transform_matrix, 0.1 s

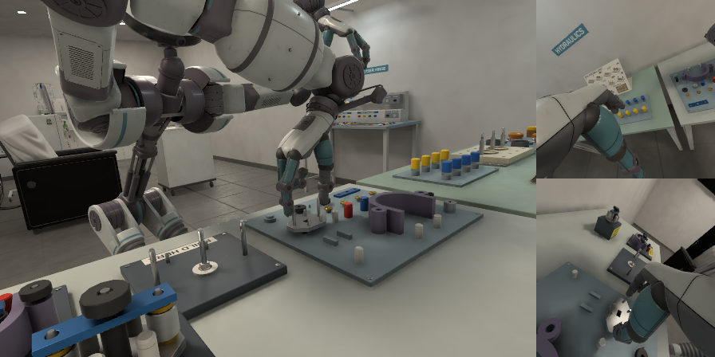R 672 -162 59, 0 0 -100, -34 -94 0, 44, tips 21 15 153, 22 103 155, 8 54 93. L 539 380 347, 0 0 -100, -100 0 0, 119, tips 22 14 152, 30 -130 154, 6 -130 154. Camera 941 -677 241, -55 80 -23, 83 55 -7
right matrix: 0.939 -0.344 0.004 0.672 -0.344 -0.939 -0.001 -0.162 0.004 0.000 -1.000 0.059; gripper: 0.044; thumb: 0.021 0.015 0.153; index: 0.022 0.103 0.155; middle: 0.008 0.054 0.093
left matrix: 0.000 -1.000 0.001 0.539 -1.000 0.000 0.001 0.380 -0.001 -0.001 -1.000 0.347; gripper: 0.119; thumb: 0.022 0.014 0.152; index: 0.030 -0.130 0.154; middle: 0.006 -0.130 0.154

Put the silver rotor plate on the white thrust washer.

right gripper: 0.026; thumb: 0.022 0.027 0.152; index: 0.023 0.091 0.154; middle: 0.008 0.053 0.089
